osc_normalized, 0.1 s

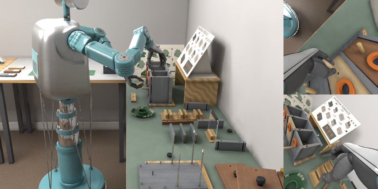R 461 -311 303, 0 0 -100, 100 0 0, 60, tips 15 9 124, 24 84 126, 7 84 125. L 543 7 100, 90 -42 -10, 9 -5 99, 11, tips 17 -43 124, 24 -69 125, 6 -69 125. Base. Camera -421 -1787 788, 44 82 -36, 88 -47 2

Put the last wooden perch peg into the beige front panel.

[0.000, 0.000, 0.000, 0.000, 0.000, 0.000, -0.26, 0.000, 0.000, 0.000, 0.000, 0.000, 0.000, 0.000, 0.000, 0.000, -0.026, 0.018, 0.015, 0.040, 0.096, 0.024, 0.77, 0.000, 0.000, 0.000, 0.000, 0.000, 0.000, 0.000, 0.000, 0.000, 0.000, 0.000, 0.000]
